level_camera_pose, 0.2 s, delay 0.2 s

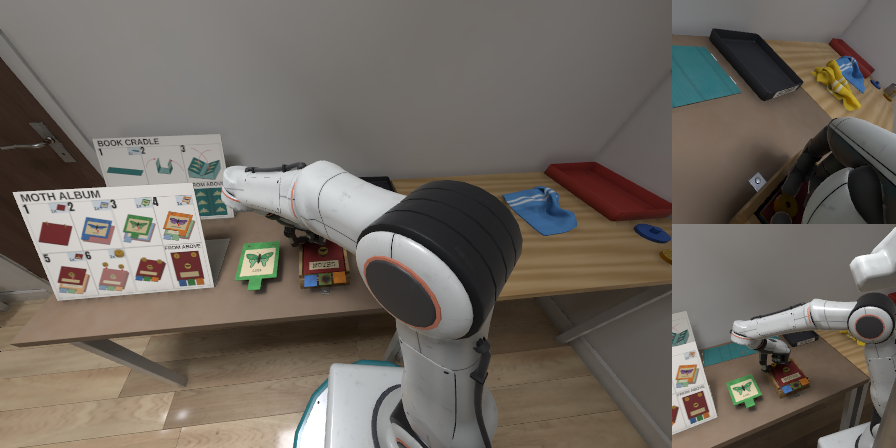R -79 538 467, 0 100 0, 91 0 40, 7, tips 24 46 154, 25 87 155, 9 62 94, -14 58 84, -30 58 76. Base. Camera 594, 0 70 71, 100 0 0
R480634367500600500591500540007t500500500i500500500m500500500r500500500l500500500 B500500500

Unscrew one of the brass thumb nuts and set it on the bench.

R481634367499600501534499594000t501510496i501493497m500501496r499503496l500501497
